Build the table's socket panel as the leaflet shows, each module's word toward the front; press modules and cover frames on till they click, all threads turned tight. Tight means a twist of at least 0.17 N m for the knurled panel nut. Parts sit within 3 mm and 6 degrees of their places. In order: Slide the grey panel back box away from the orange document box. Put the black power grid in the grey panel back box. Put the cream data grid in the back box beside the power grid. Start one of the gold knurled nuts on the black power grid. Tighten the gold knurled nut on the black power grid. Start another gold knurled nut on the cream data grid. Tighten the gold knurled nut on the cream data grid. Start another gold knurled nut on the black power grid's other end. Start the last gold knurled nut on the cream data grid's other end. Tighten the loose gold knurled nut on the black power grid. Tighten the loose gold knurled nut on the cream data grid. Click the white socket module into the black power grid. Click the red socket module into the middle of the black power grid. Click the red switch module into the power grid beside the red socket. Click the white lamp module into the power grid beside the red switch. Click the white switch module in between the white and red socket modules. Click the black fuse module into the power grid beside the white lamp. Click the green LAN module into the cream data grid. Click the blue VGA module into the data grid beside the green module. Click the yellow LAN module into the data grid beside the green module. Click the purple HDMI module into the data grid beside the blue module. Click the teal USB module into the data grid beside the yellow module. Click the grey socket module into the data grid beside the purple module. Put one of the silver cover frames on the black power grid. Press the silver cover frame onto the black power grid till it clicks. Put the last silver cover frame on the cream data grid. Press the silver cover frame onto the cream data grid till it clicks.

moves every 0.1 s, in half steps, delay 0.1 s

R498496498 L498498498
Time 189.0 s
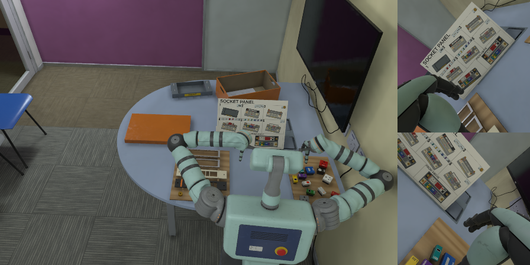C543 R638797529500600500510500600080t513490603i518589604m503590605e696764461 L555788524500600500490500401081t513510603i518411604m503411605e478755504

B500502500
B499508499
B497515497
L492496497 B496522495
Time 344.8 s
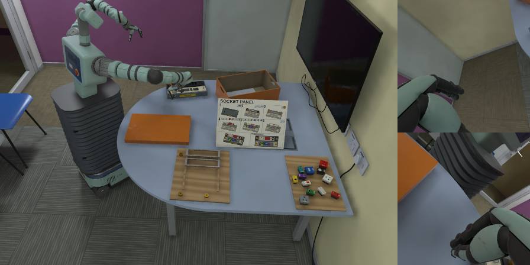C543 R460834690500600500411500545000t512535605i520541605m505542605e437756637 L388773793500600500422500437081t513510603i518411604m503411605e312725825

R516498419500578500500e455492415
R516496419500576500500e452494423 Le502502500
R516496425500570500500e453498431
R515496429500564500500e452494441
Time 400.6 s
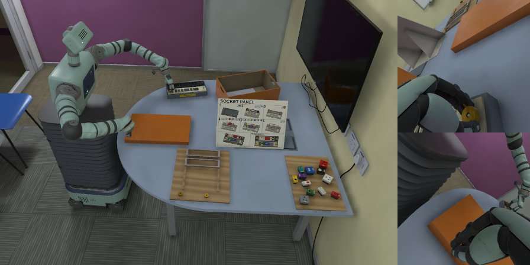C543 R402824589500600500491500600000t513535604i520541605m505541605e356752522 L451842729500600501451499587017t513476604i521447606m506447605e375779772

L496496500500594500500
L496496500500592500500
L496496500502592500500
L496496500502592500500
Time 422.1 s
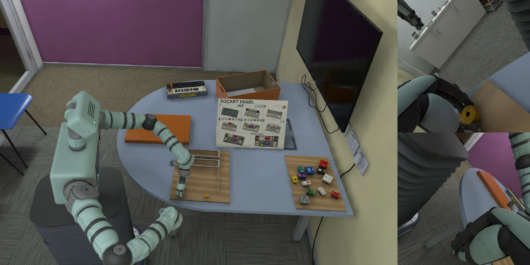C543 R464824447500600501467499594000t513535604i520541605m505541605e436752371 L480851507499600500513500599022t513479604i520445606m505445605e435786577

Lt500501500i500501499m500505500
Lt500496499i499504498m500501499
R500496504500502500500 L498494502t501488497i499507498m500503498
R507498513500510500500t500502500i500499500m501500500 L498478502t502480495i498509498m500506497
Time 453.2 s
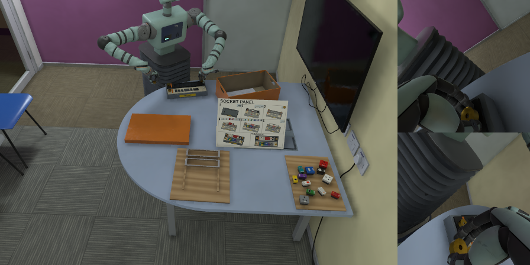C543 R425824728500600500569500573016t512524604i520553605m505554605e348751733 L511841758499600500532500405016t514476604i520448605m506447605e539770796

L496496504500592498500
L496496504500592500500e478494484
L495496506498594500500
L495496506498592498500
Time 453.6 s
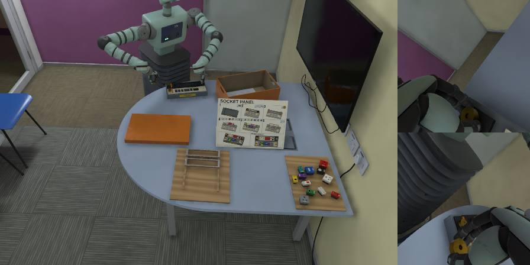C543 R424824728500600500569500573016t512524604i520553605m505554605e348751733 L511841758499600500472500404016t514476604i520448605m506447606e536769794

L497496506500592498500
L497496506500584500500
L497496506500566500500t494481493i499506498
L497496506498542500500
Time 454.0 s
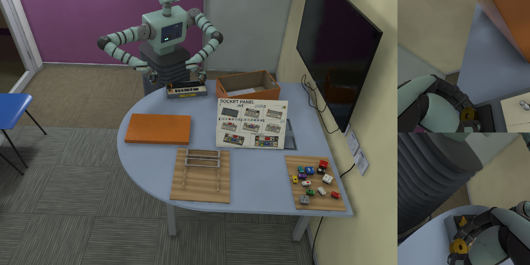C543 R424824728500600500569500573016t512524604i520553605m505554605e348751733 L511841758499600501415500447016t514476604i520448605m506447606e538772796

L497496506498520500500
hold
hold
L499496508500498500500t497490497i500503499m500506498
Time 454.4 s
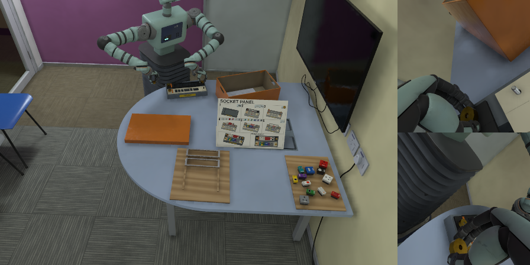C543 R424824728500600500569500573016t512524604i520553605m505554605e348751733 L511841758500600500409500460016t513476604i520448605m506447606e539773796

L499496508500496500500t500499500i500501500m500501500
L499496506500494500500t500501500i500499500m500499500
L499496506500490500500t499501500i499498500m500498500
L500496504498474500500t499501500i499498500m500498500
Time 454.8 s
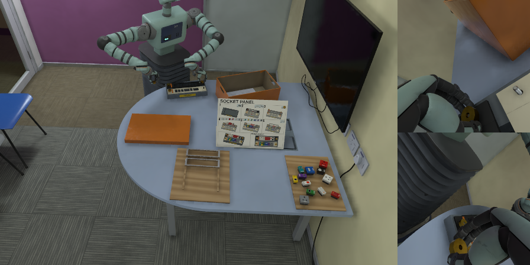C543 R424824728500600500569500573016t512524604i520553605m505554605e348751733 L511841758500600501410500457019t514478605i521447605m506446606e538773796

L500496502498452500500t499502500i500498500m500497500
L500498502500426500500t499507500i500492500m500492500
L500496502500406498500t499508499i500491500m500492499
L500496502500398500500t500505500i500493500
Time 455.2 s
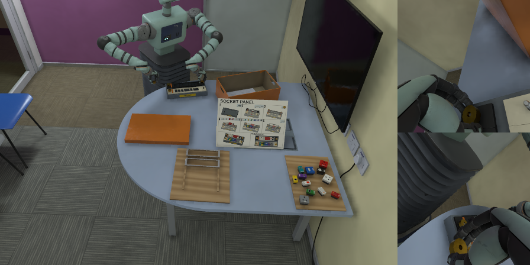C543 R424824728500600500568500573016t512524604i520553605m505554605e348752733 L511841759500600500431500428026t513481605i520443605m506442606e536770794

L500496502500396500500
L500496502500396500500m499499500
L500496502500396500500t500499500
L502498502500396500500
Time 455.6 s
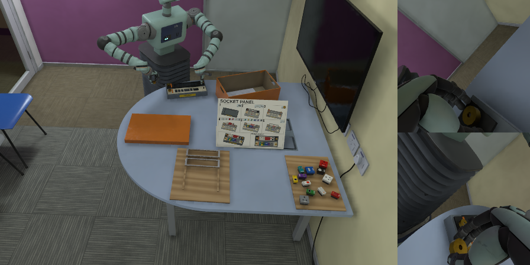C543 R424824728500600500569500573016t512524604i520553605m505554605e348752733 L510841758500600500503500400038t513486605i520436605m506436605e537768794

L502498502500398500500e552520546
Rt503520493 L500498502498398502500
L502498502498396502500
L502496504500396500500
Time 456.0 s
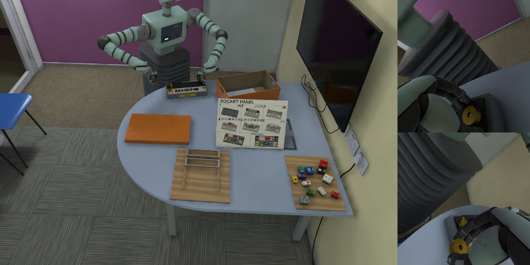C543 R424824728500600500569500573016t512524604i520553605m505554605e348752733 L510841758500600501573500432037t513486605i520436605m505436605e547771803

L502496504500396500500e553494568
L502498502498396500500
L502498502496398500500e542474561
L502498504496398500500
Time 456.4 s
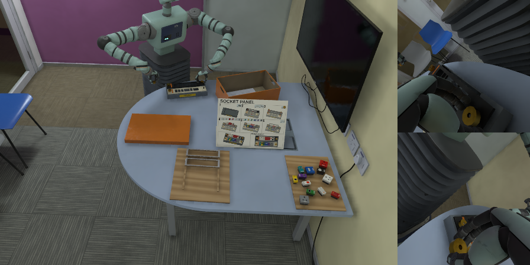C543 R424824728500600500569500573016t513524604i520553605m505553605e348752733 L510841758501600502599499515037t513485605i520436605m505436605e561767820

L502498502498402500500e513426513
L500496504498420502500e493416485
L497494508498442502500e496456496
L493496507500452502500e513528526
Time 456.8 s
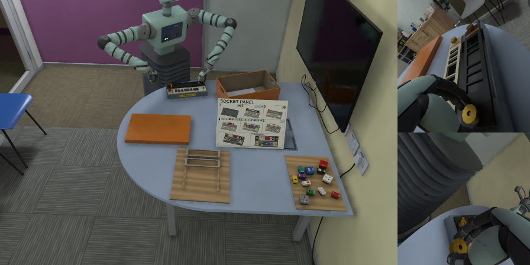C543 R424824728500600500569500573016t513524604i520553605m505553605e348752733 L511842757501600501572498570037t513485605i520436605m505436605e562755820

L498498504498450502500e520570542
L502498504498434500500
L504496504500412498500
L502496500498398498500
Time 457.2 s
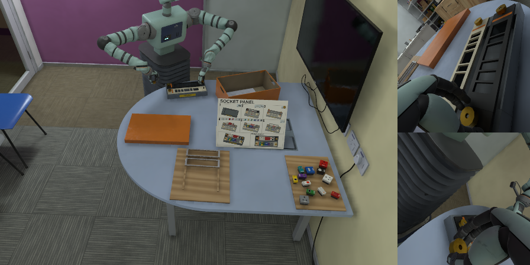C543 R424824728500600500569500573016t513524604i520553605m505553605e348752733 L511842758500600502537499593037t513485605i520436605m505436605e565765828

L500496500498394498500t500499500i500501500m500501500
L498496502498394498500t500495500i500505500m500505500
L500498504498394498500e454546441
L500498504500410496500t500495500i500505500m500505500
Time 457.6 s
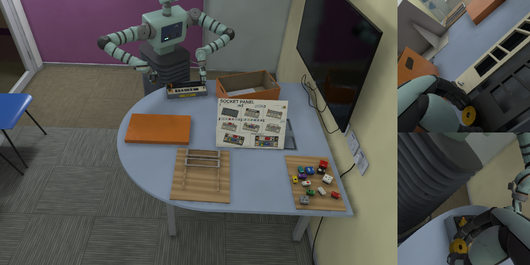C543 R424824728500600500569500573016t513524604i520553605m505553605e348752733 L511841758498600501451499587032t513483605i520438605m505438605e558782821

L498496504500434496500t500496500i500505500m500505500
L498496504500464498500t500496500i500505500m500505500
Lt500495500i500505500m500505500
L500498504502502498500t500500499i500505500m500505500
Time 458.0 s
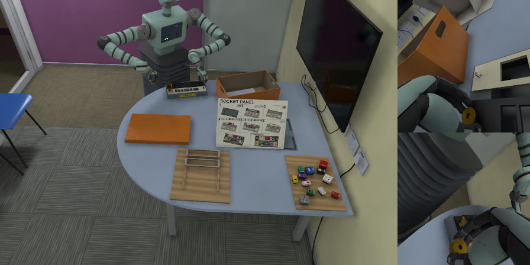C543 R424824728500600500568500573016t513524604i520553605m505553605e348752733 L511841758499600499421500561023t513479605i520444605m505444605e553785815

L500498504502506498500t500501500i500505500m500505500
L500498502500518500500t500497500i500501500m500501500
L500498502500534500500t501489498i499504498m500503498
L500498504500556500500t502482495i498507497m500506496
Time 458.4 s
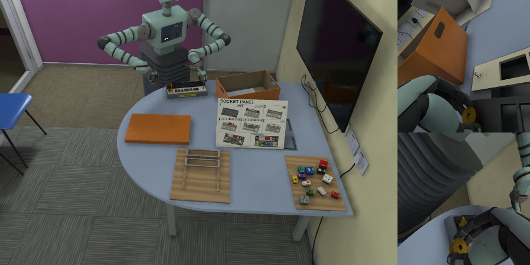C543 R424824728500600500568500573016t513524604i520553605m505553605e348752733 L511841758500600500424500565020t512479605i521447606m505448606e554785816

L498498504500578500500t502480494i498509497m500508496e539472546
L500498502500590502500
L500498502500592502500t501482494i499511497m500509497
L498498502500592502500e529448533
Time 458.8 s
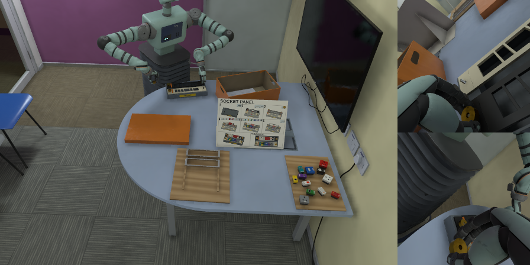C543 R424824728500600500569500573016t513524604i520553605m505553605e348752733 L511841758500600501477499597017t513476604i520446605m505448605e563778827

L498498502500592502500
L498498504500590502500
L495498506502588504500e494406461
L498498504502578504500
